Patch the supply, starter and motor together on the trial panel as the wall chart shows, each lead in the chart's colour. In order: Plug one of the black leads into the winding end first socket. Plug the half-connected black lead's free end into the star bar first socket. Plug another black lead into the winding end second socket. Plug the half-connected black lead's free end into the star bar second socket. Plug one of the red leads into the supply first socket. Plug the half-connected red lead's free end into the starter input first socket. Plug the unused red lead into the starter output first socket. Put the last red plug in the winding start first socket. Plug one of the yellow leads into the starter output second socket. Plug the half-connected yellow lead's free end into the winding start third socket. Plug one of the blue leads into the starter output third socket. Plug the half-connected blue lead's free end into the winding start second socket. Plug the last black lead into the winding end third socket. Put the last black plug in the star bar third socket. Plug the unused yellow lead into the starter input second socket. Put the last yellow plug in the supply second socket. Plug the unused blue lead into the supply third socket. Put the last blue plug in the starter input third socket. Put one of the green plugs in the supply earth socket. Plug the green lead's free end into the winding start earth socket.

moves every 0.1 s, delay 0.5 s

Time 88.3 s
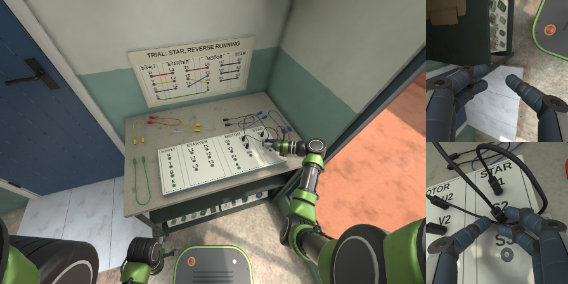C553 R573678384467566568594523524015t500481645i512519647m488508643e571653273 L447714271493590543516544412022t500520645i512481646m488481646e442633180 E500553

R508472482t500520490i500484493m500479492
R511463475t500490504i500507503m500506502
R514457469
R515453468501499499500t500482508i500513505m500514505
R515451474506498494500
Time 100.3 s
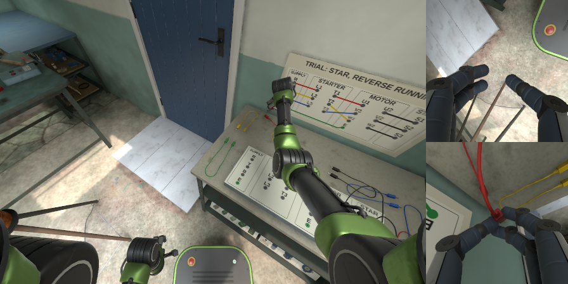C553 R583655431489592537408505462000t500494643i512514647m488497642e564620319 L447714271493590543516544412022t500520645i512481646m488481646e442633179 E500553

R507422476490499475500
R507422476489499474500
R506424476488498473500
R505430478488498473500
R503440481487498474500
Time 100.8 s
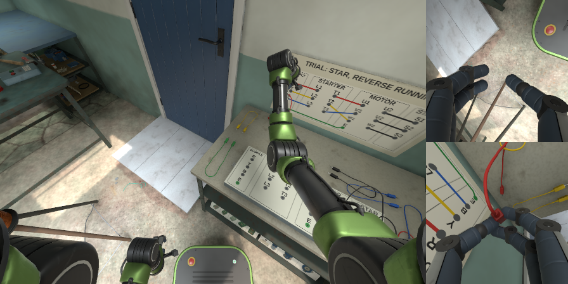C553 R587626422518595524414528457000t500494642i512514647m488497641e559615323 L447714271493590543516544412022t500520645i512481646m488481646e442633179 E500553

R502453487488498477500
R501467492490498481500t500522487i500467481
R500480495t500520489i500469482m500489493
R500490497496499493500t500515493i500473485m500493496
Rt500509497i500477489m500497499
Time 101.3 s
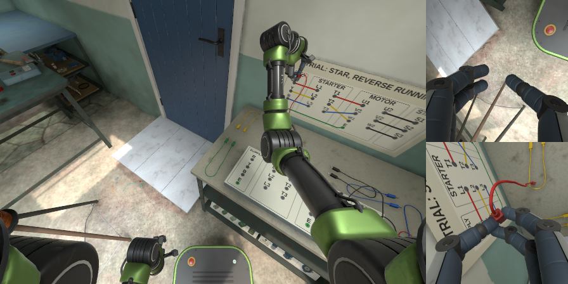C553 R590597414549586513428548450000t500494642i512514647m488497641e553607327 L447714271493590543516544412022t500520645i512481646m488481646e442633179 E500553

Rt500506498i500480490m500500501
hold
Rt500508497i500481491m500499499
hold
hold
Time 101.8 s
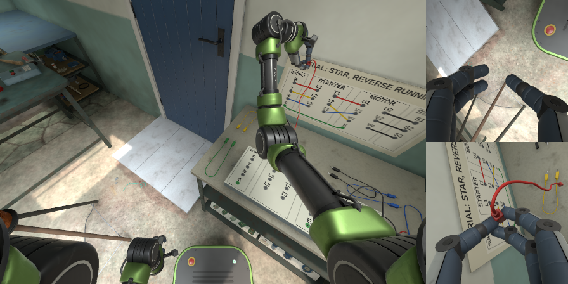C553 R591584410567574504441557442000t500493643i512514647m488497641e549604329 L447714271493590543516544412022t500520645i512481646m488481646e442633179 E500553

hold
hold
hold
hold
hold
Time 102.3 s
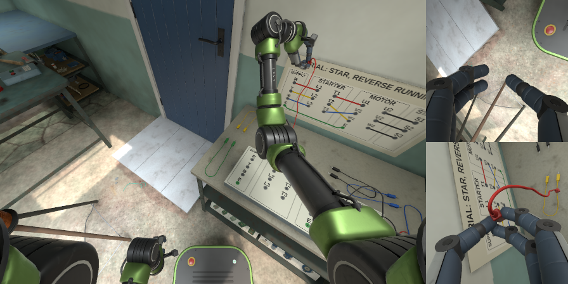C553 R591583410568573504442557441000t500491644i512513646m488498643e549604329 L447714271493590543516544412022t500520645i512481646m488481646e442633179 E500553

hold
hold
hold
hold
hold
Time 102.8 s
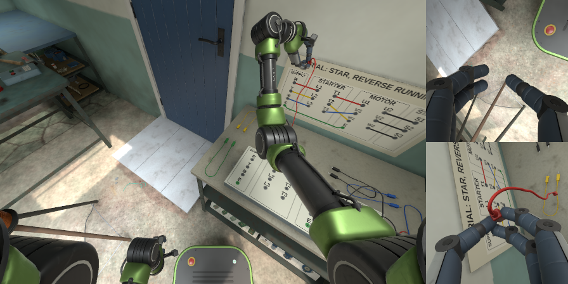C553 R591583410568573504442557441000t500491644i512513646m488498643e549604329 L447714271493590543516544412022t500520645i512481646m488481646e442633179 E500553

hold
hold
hold
hold
hold
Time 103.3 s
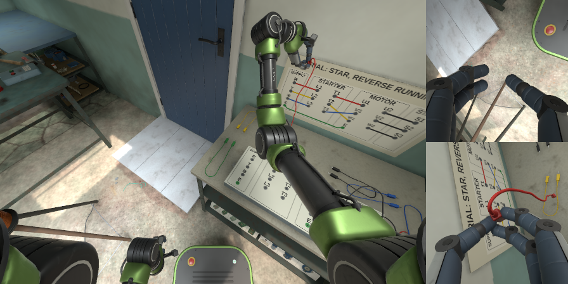C553 R591583410568573504442557441000t500491644i512513646m488498643e549604329 L447714271493590543516544412022t500520645i512481646m488481646e442633179 E500553

hold
hold
hold
hold
hold
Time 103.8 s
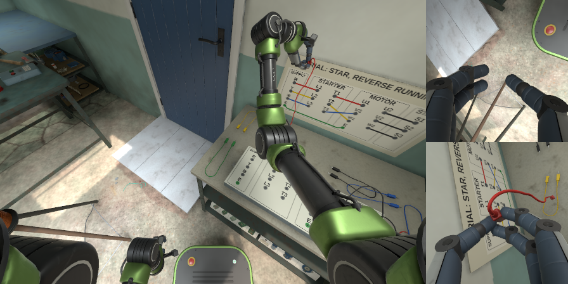C553 R591583410568573504442557441000t500491644i512513646m488498643e549604329 L447714271493590543516544412022t500520645i512481646m488481646e442633179 E500553

hold
hold
hold
hold
hold
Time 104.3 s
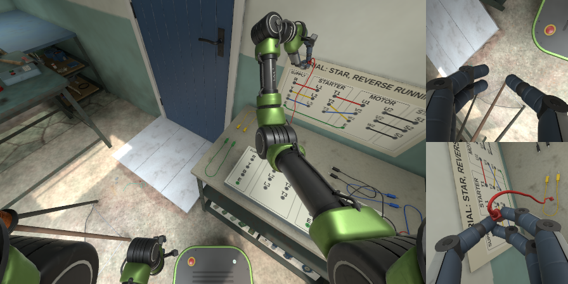C553 R591583410568573504442557441000t500491644i512513646m488498643e549604329 L447714271493590543516544412022t500520645i512481646m488481646e442633179 E500553

hold
hold
hold
hold
hold
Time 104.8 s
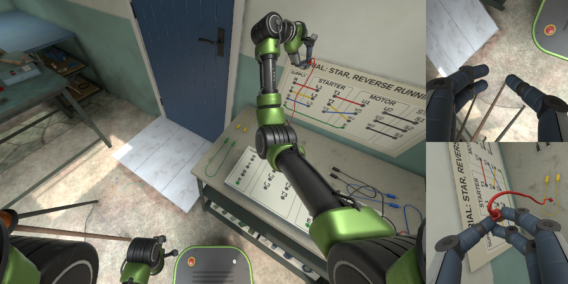C553 R591583410568573504442557441000t500491644i512513646m488498643e549604329 L447714271493590543516544412022t500520645i512481646m488481646e442633179 E500553

hold
hold
hold
hold
hold
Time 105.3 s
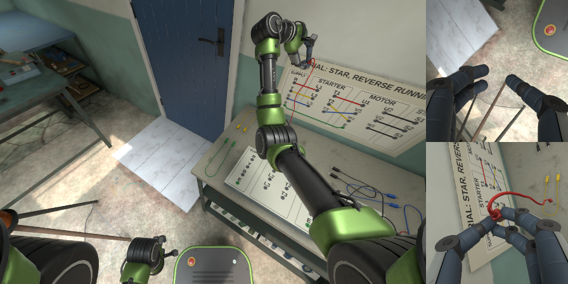C553 R591583410568573504442557441000t500491645i512513646m488498643e549604329 L447714271493590543516544412022t500520645i512481646m488481646e442633179 E500553

hold
hold
hold
hold
hold
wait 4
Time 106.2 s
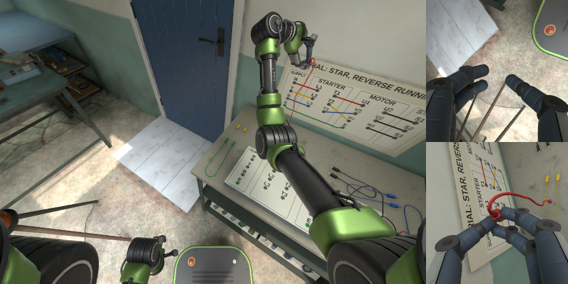C553 R591583410568573504442557441000t500491645i512513646m488498643e549604329 L447714271493590543516544412022t500520645i512481646m488481646e442633179 E500553

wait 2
R494502499501500500500
R488507499
R482523499499499500500
R480539498497498501500
R479556496494498501500
R478567494493498502500
R477573490492498502500
R475574487492498502500
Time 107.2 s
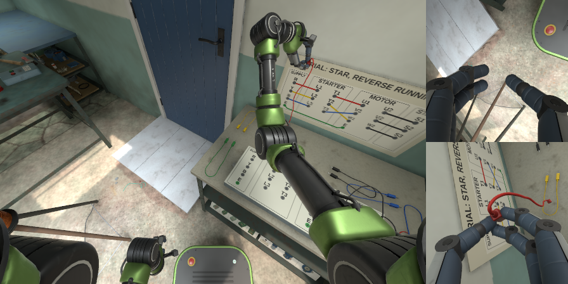C553 R590584410568573504442557442000t500491645i512513646m488498643e548605328 L447714271493590543516544412022t500520645i512481646m488481646e442633179 E500553

R473573482492499502500
R470571477492499502500
R468568471492500502500
R466565466492500502500
R464559460493501502500
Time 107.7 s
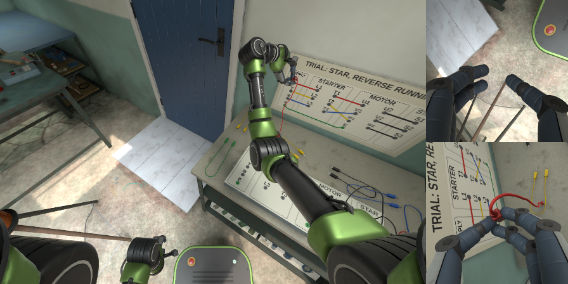C553 R581607408567574500443551436000t500491645i512513646m488498643e545617321 L447714271493590543516544412022t500520645i512481646m488481646e442633179 E500553

R463554454493502501500
R462548448493503501500
R462544444493503500500
R462543442493503501500t500513494i500480490m500496498
R464543443493502501500t500516492i500477489m500494496
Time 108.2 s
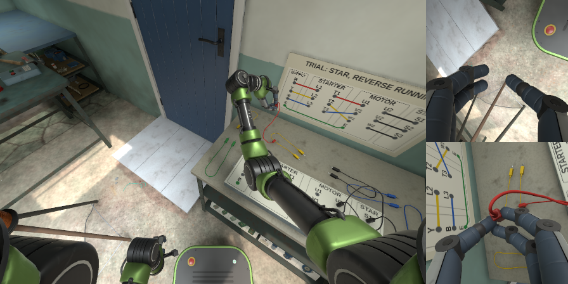C553 R570632400565576494443544431000t500491645i512513646m488498643e541627312 L447714271493590543516544412022t500520645i512481646m488481646e442633179 E500553

R469544450493501501500t500519490i500475487m500491495
R476543459494500501500t500522488i500473485m500490494
R483538469495499501500t500524486i500470483m500488493
R488531478t500519490i500474486m500493495
R493520486498499501500t500513494i500478489m500497498
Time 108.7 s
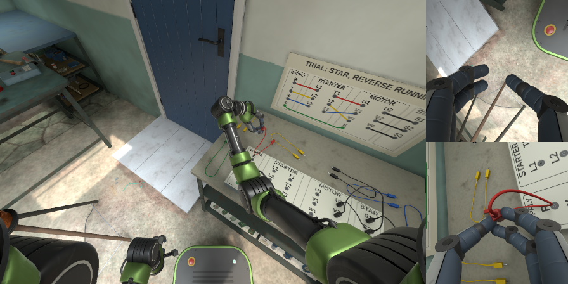C553 R556651381564575486441537429000t500491644i512513646m488498642e537638298 L447714271493590543516544412022t500520645i512481646m488481646e442633180 E500553

Rt500508497i500482491m500501500
R499503497499500501500
Ri500482492
hold
R501499499
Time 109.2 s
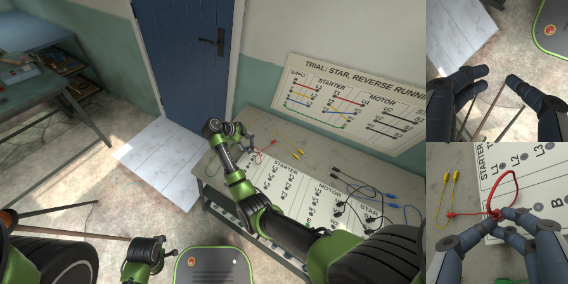C553 R546666366564575480440531426000t500492644i512513646m488496641e537645287 L447714271493590543516544412022t500520645i512481646m488481646e442633180 E500553

hold
hold
hold
R501500499
hold
